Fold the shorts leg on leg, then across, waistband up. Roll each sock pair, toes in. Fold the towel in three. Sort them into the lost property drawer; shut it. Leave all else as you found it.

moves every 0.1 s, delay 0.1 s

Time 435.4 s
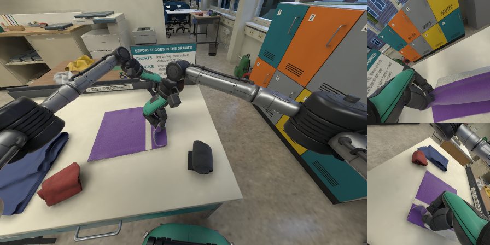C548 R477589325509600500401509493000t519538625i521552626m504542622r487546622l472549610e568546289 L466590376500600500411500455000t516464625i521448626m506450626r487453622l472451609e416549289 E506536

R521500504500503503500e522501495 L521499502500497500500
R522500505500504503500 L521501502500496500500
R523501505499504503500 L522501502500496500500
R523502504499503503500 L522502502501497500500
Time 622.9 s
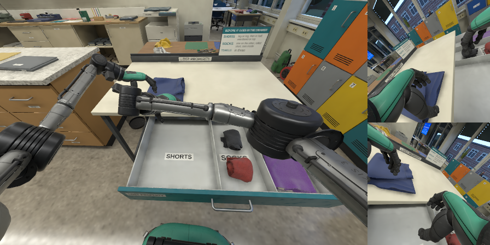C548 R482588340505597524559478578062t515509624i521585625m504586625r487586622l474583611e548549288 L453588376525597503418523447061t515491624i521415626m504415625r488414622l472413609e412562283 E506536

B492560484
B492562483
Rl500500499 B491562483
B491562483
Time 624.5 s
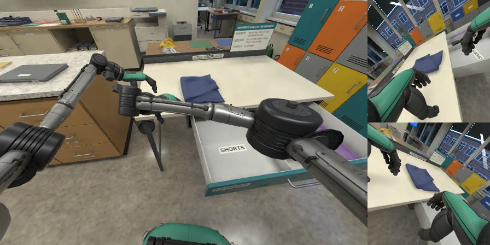C548 R482588340506597524559478578062t515509624i521585625m504586625r487586622l474584610e548549288 L453588376525597503418523447061t515491624i521415626m504415625r488414622l472413609e413562283 E506536

B495531491
Rl499504499 B496527493
B497522494
B498517495
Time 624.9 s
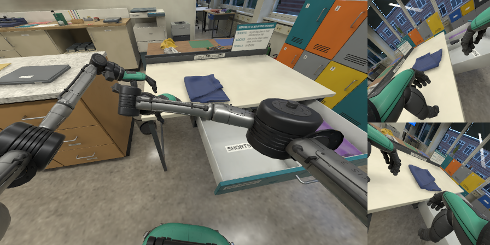C548 R482588340506597524559478578062t515509624i521585625m504586625r487586622l473585610e548549288 L453588376525597503418523447061t515491624i521415626m504415625r488414622l472413609e413562283 E506536

Rl500501499 B498512497
B499508498
hold
Rl499504499 B503503496
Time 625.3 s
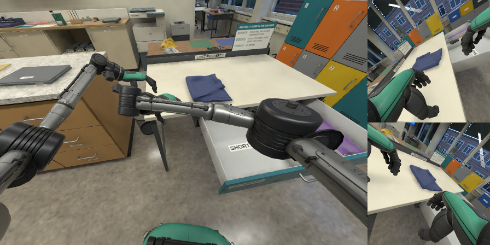C548 R482588340506597524559478578062t515509624i521585625m504586625r487586622l474583611e548549288 L453588376525597503418523447061t515491624i521415626m504415625r488414622l472413609e413562283 E506536

B507506492
B513511486
R498501502500500500500l500500499 B518515481
Rl500500499 B523519475
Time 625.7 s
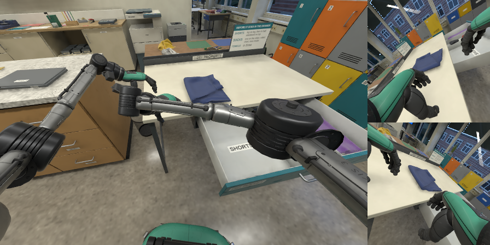C548 R482588341505597524559478578062t515509624i521585625m504586625r487586622l473585610e548549288 L453588376525597503418523447061t515491624i521415626m504415625r488414622l472413609e412562283 E506536

Rl500500499 B527522471
Rl499505498 B531525467
B534528463
B536530460
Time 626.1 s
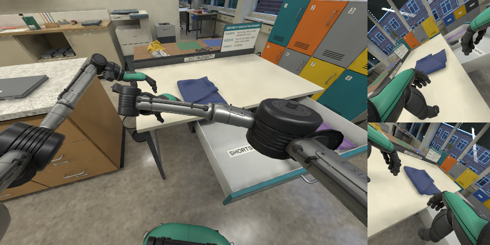C548 R482588341505597524559478577062t515509624i521585625m504586625r487586622l474583611e548549288 L453588376525597503418523447061t515491624i521415626m504415625r488414622l472413609e412562283 E506536

B538531458
B540532457
B541532457
B540532457
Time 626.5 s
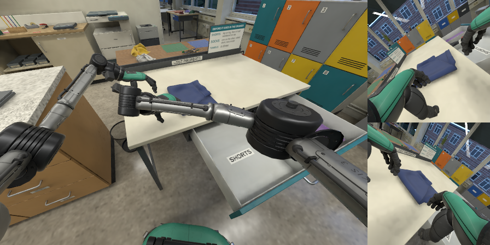C548 R482588341505597524559478578062t515509624i521585625m504586625r487586622l474584611e548549288 L453588376525597503418523447061t515491624i521415626m504415625r488414622l472413609e413562283 E506536

B539532458
B538531459
B535528462
B532526465
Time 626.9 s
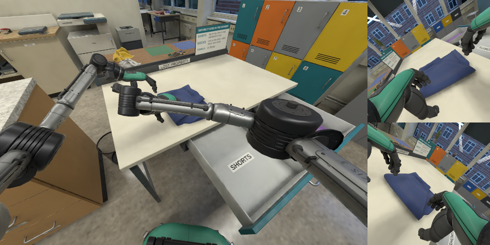C548 R482588340505597524559478578062t515509624i521585625m504586625r487586622l474584611e548549287 L453588376525597503418523447061t515491624i521415626m504415625r488414622l472413609e413562280 E506536

B528523469
B525520474
B520517479
B515513483
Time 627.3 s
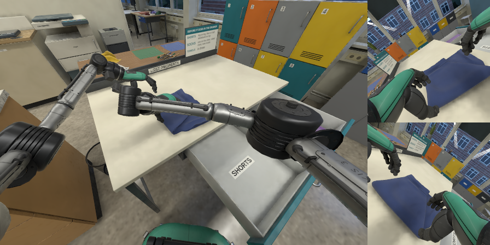C548 R482588340505597524559478578062t515509624i521585625m504586625r487586622l474584611e548549288 L453588376525597503418522447061t515491624i521415626m504415625r488414622l472413609e413562282 E506536

B509508489
B505504495
hold
hold
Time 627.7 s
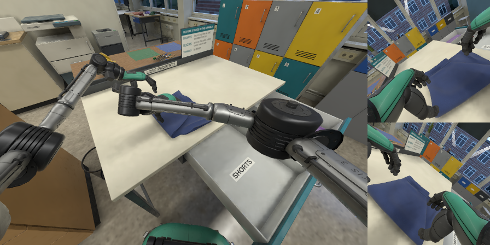C548 R482588340505597524559478578062t515509624i521585625m504586625r487586622l474584611e548549288 L453588376525597503418523447061t515491624i521415626m504415625r488414622l472413609e413562283 E506536

hold
hold
R500502500 L500502500
R500504500e500497501 L501504500500500501500
R500507500499501500500e499495501 L502507499
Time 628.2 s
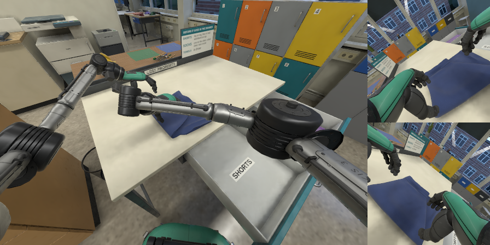C548 R482589340505597524559478578062t515509624i521585625m504586625r487586622l474584611e548549288 L453589376525597503418522447061t515491624i521415626m504415625r488414622l472413609e413562283 E506536

R500509500498501501500e498497500 L502510499500501501500
R499512500498501501500e498501499 L501513500500501502500
R500514500498501501500 L501514500499501502500
R500516499498502501500 L501515499499500502500
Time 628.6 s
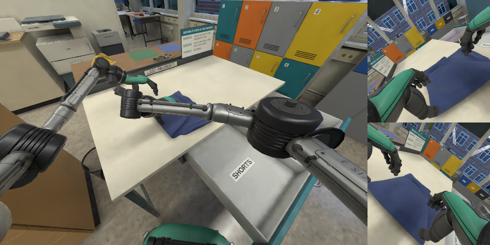C548 R482593341505598522560480577062t515509624i521585625m504586625r487586622l474584611e547549288 L454593376523597503417521448061t515491624i521415626m504415625r488414622l472413609e414563283 E506536

R500515500 L501514500500500502500
R499515500499501501500 L501515500500501503500
R500515500498501501500 L501515500
R500515500 L501515500
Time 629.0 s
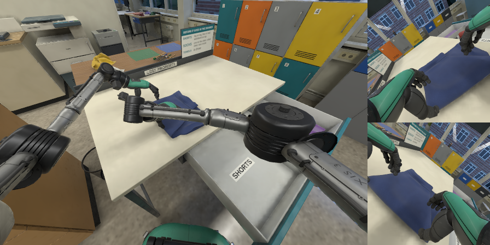C548 R482600341504598519562483576062t515509624i521585625m504586625r487586622l474584611e546552287 L454600376519598501416517449061t515491624i521415626m504415625r488414622l472413609e415565283 E506536

R501515500 L500515499
R500513499 L500513499
R500512499 L500511500
R500508500 L500509500
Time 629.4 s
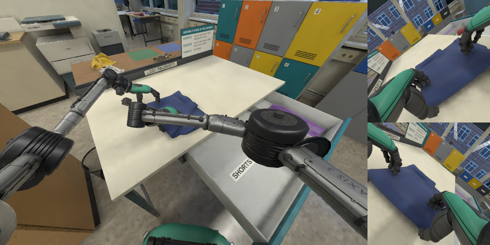C548 R482606340504598518563484576062t515509624i521585625m504586625r487586622l474584611e545555286 L454606375519598501416517449061t515491624i521415626m504415625r488414622l472413609e416566283 E506536

R500506500 L500506500
hold
R500501499
hold
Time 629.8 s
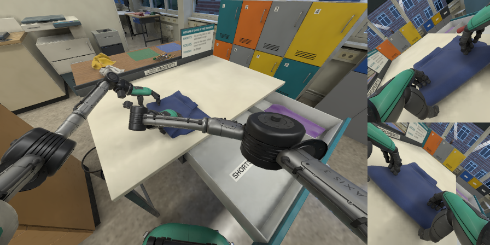C548 R482608340504598518563484576062t515509624i521585625m504586625r487586622l474584611e545556286 L454608376519598501416517449061t515491624i521415626m504415625r488414622l472413609e417567283 E506536

L500500500
hold
R500500500
R500501500 L500500499
R500501500 L501501499
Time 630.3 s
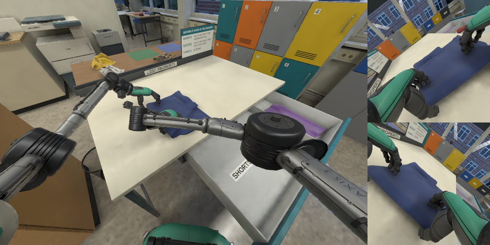C548 R482608340504598518563484576062t515509624i521585625m504586625r487586622l474584611e545556286 L454608376519598501416517449061t515491624i521415626m504415625r488414622l472413609e417567283 E506536

R500502500 L501502500
R500502500 L501502500
R500502500 L500502500
R500502500 L500502500
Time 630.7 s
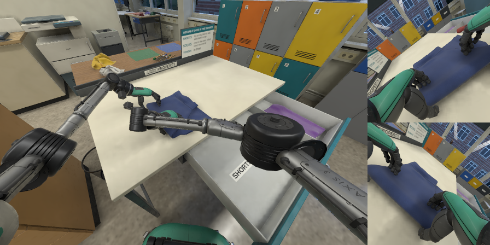C548 R482609341504598518563484576062t515509624i521585625m504586625r487586622l474584611e545556286 L454609376519598501416517449061t515491624i521415626m504415625r488414622l472413609e417567282 E506536

R500502500 L500502500
R501502500 L501502500
L501503500
L501503500
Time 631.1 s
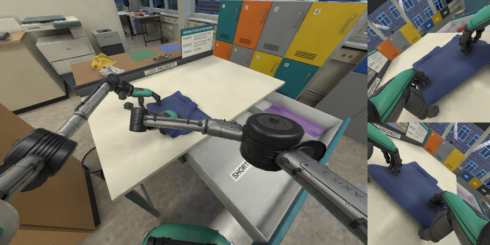C548 R482609341503598518563484576062t515509624i521585625m504585625r487586622l474584611e545557286 L455610376519598502416517449062t515492624i521415626m504415625r488414622l472413609e417568283 E506536

R500502501
Rt499499501
L500503500
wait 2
Lt500500501
Rt500498500 L500503500499500501500
R501503501499500501500 L500504500498500502500
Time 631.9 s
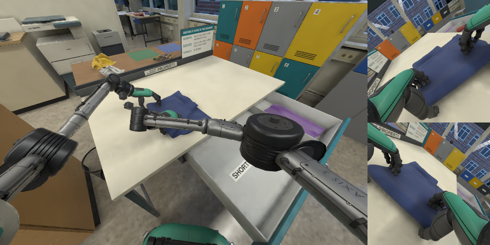C548 R482609341503598518563484576061t515509625i521585625m504585625r487586622l474584611e545557286 L455609376519598501416517449061t515492625i521415626m504415625r488414622l472413609e417567283 E506536

R501504501497500502500 L501504500498500503500
R501503501 Lt500501500
Rt500498499 L500503500
hold
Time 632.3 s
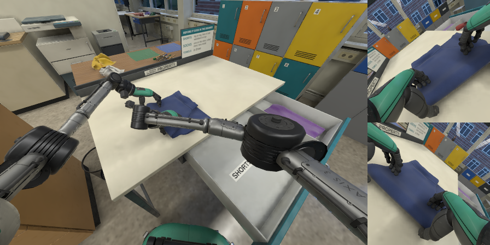C548 R482609341501599515563487577062t515509624i521585625m504585625r487586622l474584611e546557286 L455610376515599499415513448061t515491625i521415626m504415625r488414622l472413609e418566284 E506536

Lm500499500
Rt500498500 Lt501501499
Rm500500501
R500501500
hold
Rt500504500i500496500m500496500r500496500l499503499 Lt500496500i500503500m500504500r500504500l500504500
Rt500506500i500495500m500495500r500495500l499502499 Lt500494500i500504499m500505500r500505500l500506500
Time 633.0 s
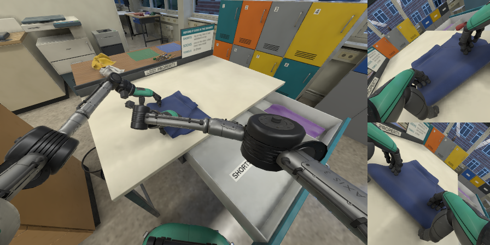C548 R482609341502599515563487577062t515508624i521585625m504585626r487586622l474584611e546557286 L455610376516599500415513448061t515492624i521415626m504415625r488414622l472413609e418567284 E506536

R500501500501500499500i500495500m500495500r500495500l499502499 L500502499500500499500m500505500r500505500l500505500
R499501500t500505500i500495500m500495500r500495500l499503498 L499502499t500495500i500505500m500505500r500505500l500505500
R499501500501500499500t500504500i500495500m500494500r500495500 L498502498501500498500t500496500i500505500m500505500r500505500l500505500
R499502500502500499500t500504500i500495500r500495500 L499503498t500496500i500505500m500505500r500505500l500505500
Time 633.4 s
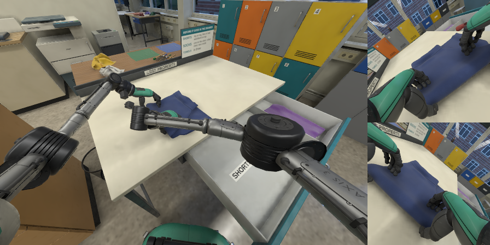C548 R482609341503599516563486577052t515513624i521580625m504581626r487580622l474582611e545557286 L455610376517599500416514448052t515486624i521420625m504420625r488419622l472419609e418567283 E506536

R499502500502500499500t500504500i500495500m500494499r500495500l499508498 L499503498501500498500t500496500i500505500m500505500r500505500l500505500
R499502500501500498500t500504500i500495500m500494499r500495500 Lt500496500i500504500m500505500r500505500l500505500
R499503500501500498500t500504500i500495500r500495500 L499504499501500498500i500504500m500505500r500506500l500505500
R499503500502500498500t500504500i500495500m500495500r500495500 L500504499501500497500t501496500i500504500m500505500r500506500l500505500
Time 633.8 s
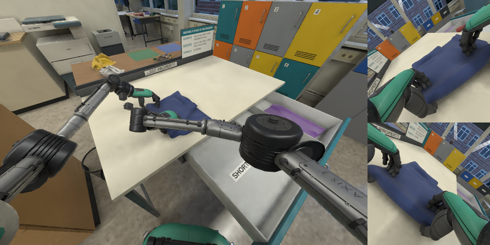C548 R481609341505598519562483576043t515517624i521574625m504575625r487573622l473589609e544557286 L455610375519598502416517449041t515482624i521426625m504425625r488425622l472427609e417568282 E506536

R499503500503500498500t501504500i500495500m500496500r500495500 L499504499501500497500i500504500m500505500r500506500l500505500
R499503501503500497500t501504500i500494500m500496500r500495500 L500504499501500497500t501496501i500504501m500505500r500506500l500505500
R500503501503500497500t501504500i500494500m500495500r500495500 L500504499501500497500i500504501m500506500r500506499l500505500
R500503501503500497500i500494499m500495500r500494500 L499504499502500496500t500496501i500505500m500506500r500506499l500505500
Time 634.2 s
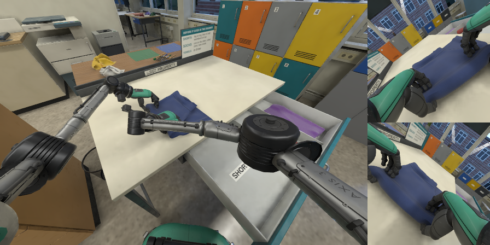C548 R481609341507597522562478576035t515520624i521568626m504571625r488566622l472590609e543557285 L455610375523597504417522449033t515479624i521431626m504431626r488432622l472434609e416570281 E506536

R499503501504500496500t500504500i500493499m500495500r500494500 L499505499502500495500t500494500i500508500m500506500r500506500l500505500
R499503501505501496500i500494500m500495500r500494500 L499505499502499495500t500493499i500507499m500506499r500505500l500505500
R499503500505501496500t500504500m500495500r500494500 L499505499503499495500t500493499i500507499m500507499r500505500l500505500
R500503500504500496500t501504500i500495500m500495500r500494499 L499504499502500495500t500495500i500507499m500506499r500506499l500505500
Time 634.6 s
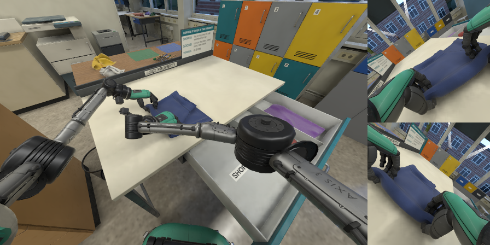C548 R480609341511595528561471574026t514523624i521561626m504565626r488560622l472590609e540557285 L454610375529595508418529450020t515473624i521439626m504437626r488438622l472440609e415572279 E506536

Ri500494500m500494500r500494499 L499504499501500497500i500505500m500506500r500506500l500505500
R501503501501500498500t500504501i500494500m500494500r500494500 Lt500496500i500505500m500506499r500506500l501505500
Ri500493499m500494499r500495500 L500504500500500499500t500495500i500506500m500506500r500506500l501505500
Rt500504500i500492499m500493499r500494500 Lt500494500i500506500m500507499r500507499l500505500
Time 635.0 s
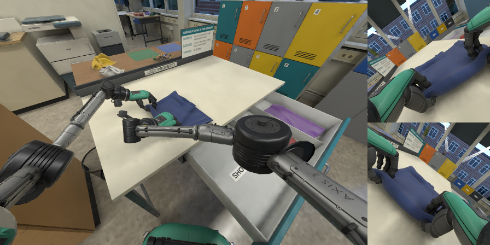C548 R480609341514594531560467573017t515526625i521556626m504559626r487553622l472590609e539557285 L454610375532594510420533450011t515470625i521444626m504442626r487443623l472446609e414573278 E506536

R501503502t500507500i500493499m500494500r500494499 L500504500500500500500t500498500i500507499m500507499r500508499l500504500
Ri500493498m500494499 Li500508498m500508499r500508499
Rt500502499m500493499 L499505500t500498499m500508499
R501503501i500497499m500493499 Lt500491498i499505498m501503498r501504498
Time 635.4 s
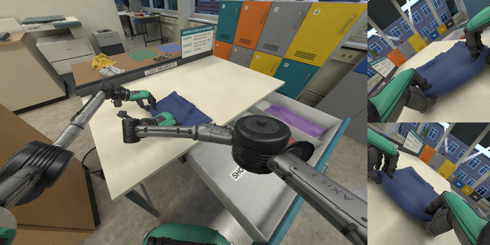C548 R480609341514594531560467573011t516526626i521551626m504554626r487548622l472590609e539557285 L455609375533594511420534451008t515471625i522448626m503447627r487449623l472451609e414573278 E506536

Ri500499500m501493499 L498505500t502475493i498512495m501506496r501506497
R500502500t500517496i499494497m501496497 Lt504462485i497518492m501509494r502507497
Rt502531490i498486494m501493495l500499500 Lt505457479i497521489m501512493
Rt504542482i497480490m501490493 Lt505457479
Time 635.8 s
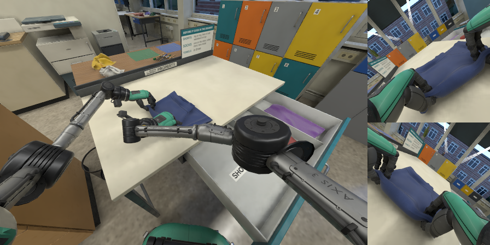C548 R480609341514594531560467573008t516528624i521550625m504552626r487547622l472590609e539557285 L454609374533594510420534451004t516469625i522451625m503449625r487451622l472451609e414573278 E506536

Rl500498501 Lr501506497
Rl500497501
Rt503537482i497478489m501489494l501498501
Rt503538482 Li497524488
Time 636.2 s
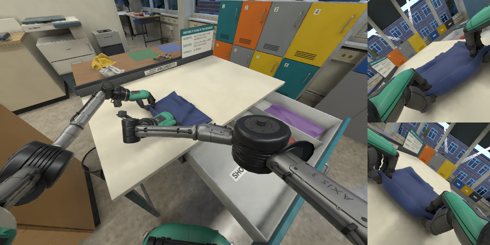C548 R480608341514594531560467573005t516532624i522551626m505552626r487548622l472587610e539557285 L454609374533594510420534451003t516467625i521449626m502450625r487452622l472451609e414573278 E506536

hold
Rl500501500
Ri498477489
R500501501m498488494 L499503501
R501498501500501500500e500503499 L499499501499500501500
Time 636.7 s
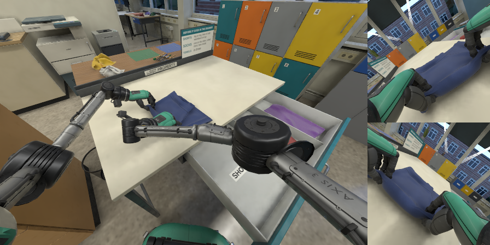C548 R480608341514594531560467573004t517532624i521552626m507552625r487548622l472588610e539557285 L454609374533594510420534451003t516467625i521449626m502449625r487452622l472451609e414573278 E506536

R501494501499502501500e501505499 L499494501499501501500
R502489501499503501500e501503499 L499488501499502500500
R503484501 L500483500499502500500m503511495
R503481501500502500500 L500478500499502501500
